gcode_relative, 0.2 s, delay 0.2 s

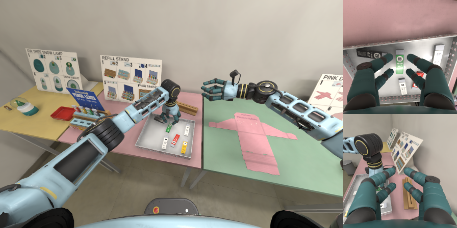R 575 -158 249, 43 86 -26, 90 -43 5, 16, tips 19 -16 131, 19 16 131, -19 16 132, -19 -16 131. L 539 7 56, 0 0 -100, -34 -94 0, 27, tips 19 22 131, 19 -22 131, -19 -22 131, -19 22 131. Base. Head 1 49. Camera 132 -1 584, 65 1 -76, 1 -100 0

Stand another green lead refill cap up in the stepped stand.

T1 G91 G1 X0.0 Y0.0 Z0.0 A0.0 B0.0 C0.0 S16.1
T2 G91 G1 X-0.9 Y-0.4 Z-4.5 A0.0 B0.0 C0.0 S26.9
